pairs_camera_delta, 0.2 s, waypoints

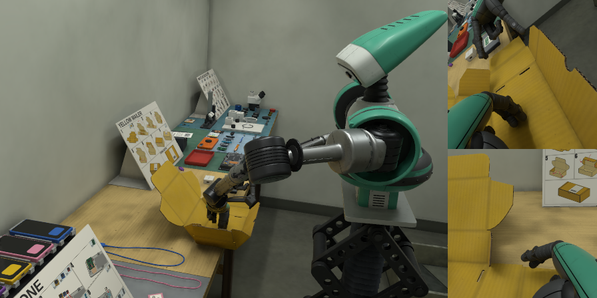R 59 175 1593, -32 89 -33, -93 -22 30, 96, tips 15 -12 123, 24 105 124, 6 105 125, -10 40 66, -21 39 59. L -8 274 1393, -7 94 34, -12 33 -94, 69, tips 15 -5 124, 23 -89 125, 6 -90 125, -10 -40 66, -21 -39 60. Base. Camera 1540, 6 -94 -33

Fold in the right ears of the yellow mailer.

R: position x=+4 y=+1 z=+10 rotation rx=-0.1 ry=+0.7 rz=+0.5 thumb thumb_x=+0 thumb_y=+0 thumb_z=+1 index index_x=+0 index_y=+0 index_z=+0 middle middle_x=+0 middle_y=+0 middle_z=+0 ring ring_x=+0 ring_y=+0 ring_z=+0 little little_x=+0 little_y=+0 little_z=+0 | L: position x=+0 y=+17 z=+5 rotation rx=-0.4 ry=+0.3 rz=-0.5 grip=-4 thumb thumb_x=-1 thumb_y=-7 thumb_z=+1 index index_x=+1 index_y=+1 index_z=+0 middle middle_x=-1 middle_y=-10 middle_z=+2 ring ring_x=+0 ring_y=+0 ring_z=+1 little little_x=+0 little_y=+0 little_z=+1 | base forward=+0 left=+0 turn_left=+0.0
